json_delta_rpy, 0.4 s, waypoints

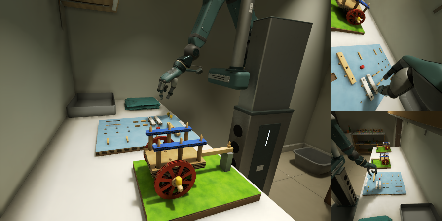R 17 482 155, 18 11 -98, -32 95 4, 11, tips 15 29 125, 15 65 126, 6 43 74. Base. Camera -699 717 326, 90 -30 -30, -31 -95 5

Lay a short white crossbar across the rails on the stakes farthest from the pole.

{"arm": {"position": {"x": 16.5, "y": 57.1, "z": -85.6}, "rotation": {"roll": -6.3, "pitch": 10.1, "yaw": -17.8}, "thumb": {"thumb_x": 0.1, "thumb_y": -0.2, "thumb_z": 0.0}, "index": {"index_x": -1.0, "index_y": -0.5, "index_z": -0.1}, "middle": {"middle_x": -0.1, "middle_y": 0.1, "middle_z": 0.2}}}
